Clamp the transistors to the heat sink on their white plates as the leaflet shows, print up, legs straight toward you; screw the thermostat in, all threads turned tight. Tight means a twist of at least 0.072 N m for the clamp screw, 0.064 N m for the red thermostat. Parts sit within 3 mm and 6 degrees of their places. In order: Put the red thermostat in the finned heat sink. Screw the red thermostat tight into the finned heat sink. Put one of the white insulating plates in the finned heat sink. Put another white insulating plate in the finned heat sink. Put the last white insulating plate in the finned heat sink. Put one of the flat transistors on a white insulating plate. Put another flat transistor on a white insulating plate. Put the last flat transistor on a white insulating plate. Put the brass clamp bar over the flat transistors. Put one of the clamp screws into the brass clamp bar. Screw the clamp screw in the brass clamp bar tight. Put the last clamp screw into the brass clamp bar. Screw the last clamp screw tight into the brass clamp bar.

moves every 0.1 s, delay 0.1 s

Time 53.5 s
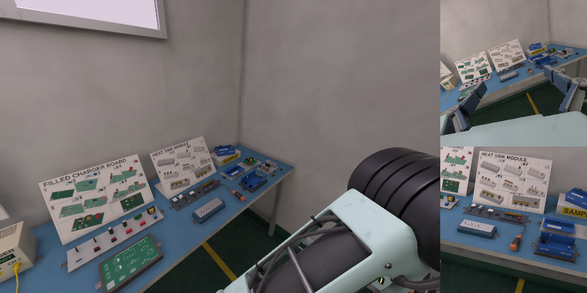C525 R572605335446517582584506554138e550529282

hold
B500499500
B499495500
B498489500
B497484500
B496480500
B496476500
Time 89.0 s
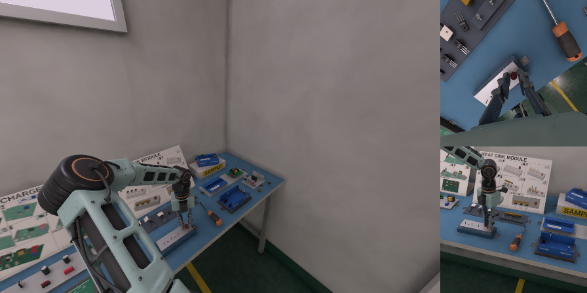C525 R459665385500600500597500526022e430550315

R500499499501476500500
R500499500501454500500
R500499500500444500500
R500500500500442499500
R500500500501442499500e516487504
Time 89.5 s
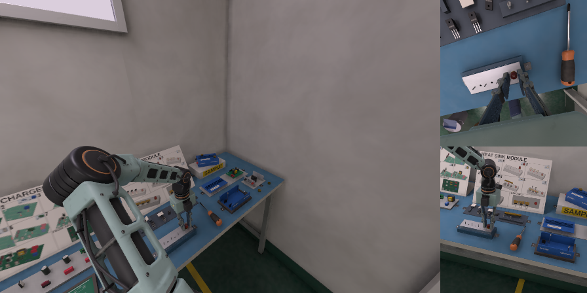C525 R459665385500600500558500581022e437543317

R500499500500442500500
R500499500500443500500
R500500501500443500500
R500500500500443500500
R500500500500443500500
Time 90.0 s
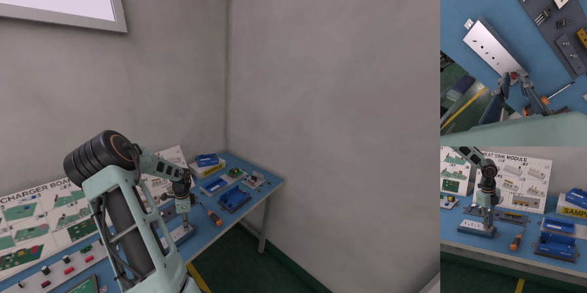C525 R459665385500600500454500589022e448537320

R500500500500442500500
R500500500500443500500e517493504
R500499500500443500500
R500500500500443500500
R500500500501442500500
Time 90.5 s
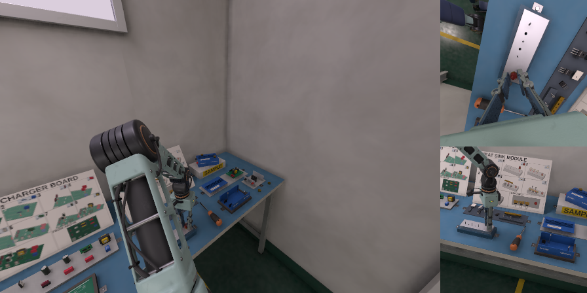C525 R459664385500600499400500500022e458533323

R500500500500442500500
R500499500500443500500
R500500500500443500500
R501500499500443500500
R500500500500443500500
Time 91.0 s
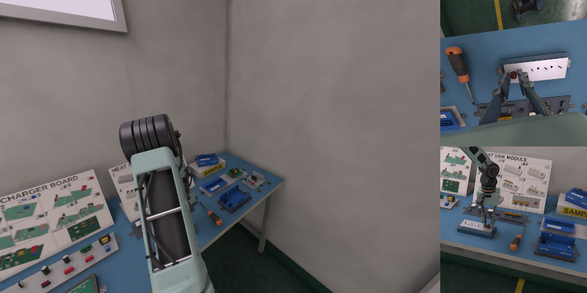C525 R459665385500600499455499411022e469530326

R500500500501443500500
R500500500501443500500
R500500500500443500500e514499505
R500500500500442500500
R500501500500443499500
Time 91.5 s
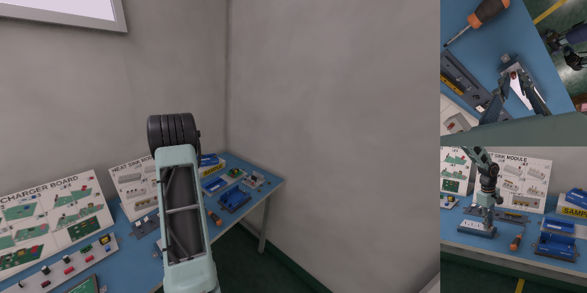C525 R459665385500600500559499419022e478530328

R501500500500443499500
R500500500500443500500
R500500500500446501500
R500500500500463500500
R500500500500482500478
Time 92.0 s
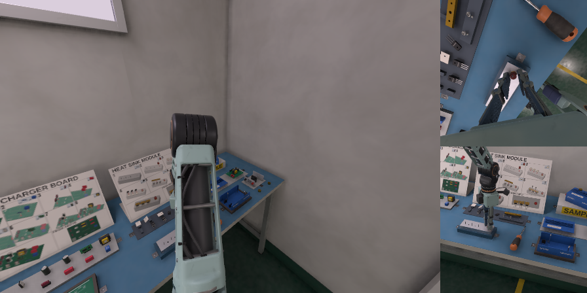C525 R459665385500600500600500509022e487531331

R499500500500494500500
hold
hold
hold
hold
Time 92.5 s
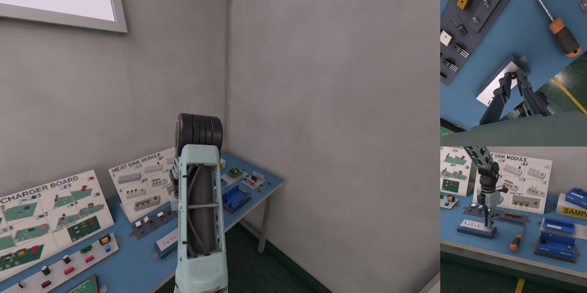C525 R459665385501600500598499519015e487531331

hold
hold
R500501500500525500500
R500501500500549501500
R500501500500557500500
R500501500500558500500
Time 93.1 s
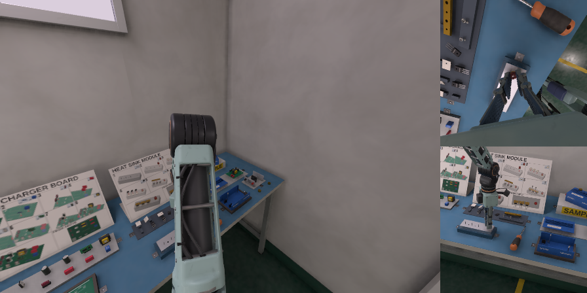C525 R459665385501600500592499461015e482530330

R500501500500558500500
R500501500500558500500
R500501500500558500500
R500501500500558501500e479502494
R500501500500559501500
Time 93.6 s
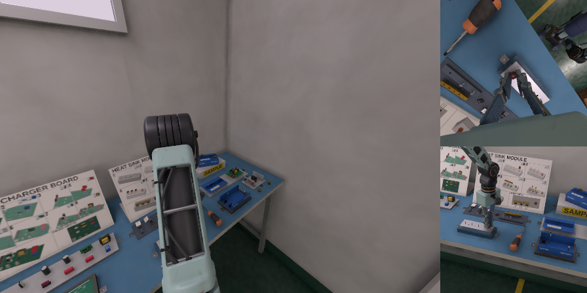C525 R459665385500600500495500400015e472530327

R500501500499558500500
R500501499499558500500
R500501499499558500500
R500501499499558500500
R500501500499557500500
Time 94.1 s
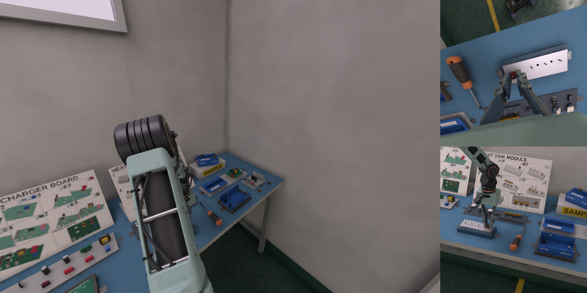C525 R459665385500600500414500450015e462532324

R500501500499558501500
R500501499500558501500
R500501499500559500500
R499502500499559500500
R499502500499559501500e477511495
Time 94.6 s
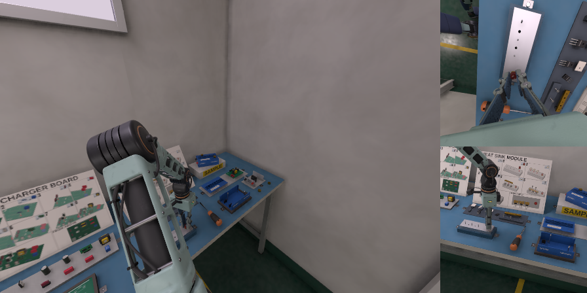C525 R459665385500600499423500564015e451535321

R499502500500558501500
R499502500500558500500
R500502500500558500500
R500502500500558500500
R500502500499559500500
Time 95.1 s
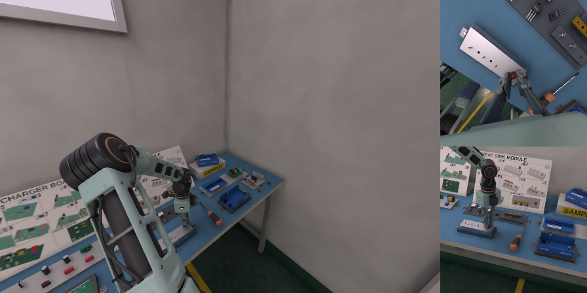C525 R459665385500600500523500597015e440541318

R500502500499559500500
R500502500499558500500e479518495
R500502500499558500500
R500502500499554500500
R500502500500533500500
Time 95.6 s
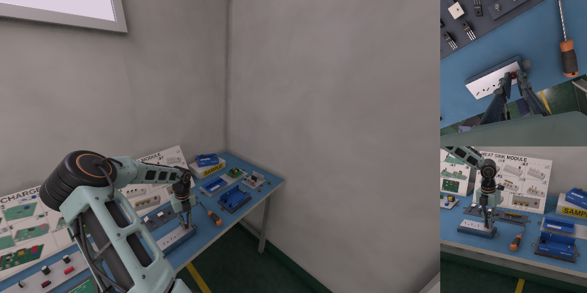C525 R459664385500600500595500530015e430550315

R500502500500512500500
hold
hold
R500502500500499500510
R500502500500499500507
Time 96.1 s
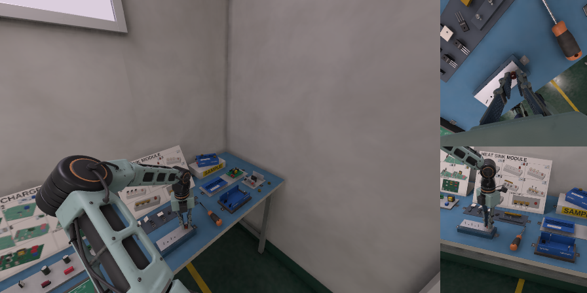C525 R459665385500600500597500525017e429550315

hold
R501500500
R501500500500496500500
R500499500500478500500
R500499500500460500500
